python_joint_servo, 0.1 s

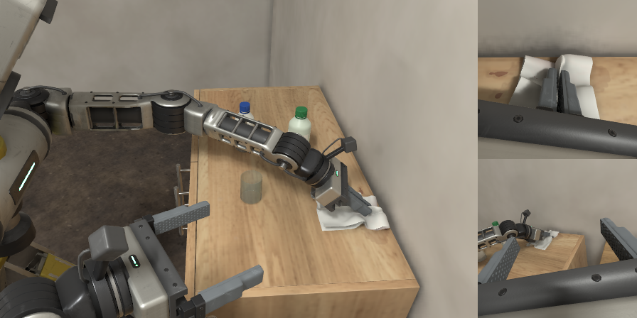R joints 34 43 14 135 -115 73 12, 447 -241 250, 88 47 -7, 47 -88 1, 110. L joints 87 6 -89 41 -119 41 34, 752 39 17, 77 -20 -61, -25 -97 0, 5. Torso joints 216. Camera 443 -560 610, 5 80 -60, 100 -7 0
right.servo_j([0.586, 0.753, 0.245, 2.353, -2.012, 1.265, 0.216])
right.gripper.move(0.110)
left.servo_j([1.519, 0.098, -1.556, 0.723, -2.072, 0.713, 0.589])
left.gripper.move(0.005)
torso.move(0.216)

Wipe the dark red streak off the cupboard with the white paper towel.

right.servo_j([0.587, 0.753, 0.244, 2.351, -2.012, 1.265, 0.215])
left.servo_j([1.502, 0.026, -1.553, 0.657, -2.074, 0.662, 0.564])
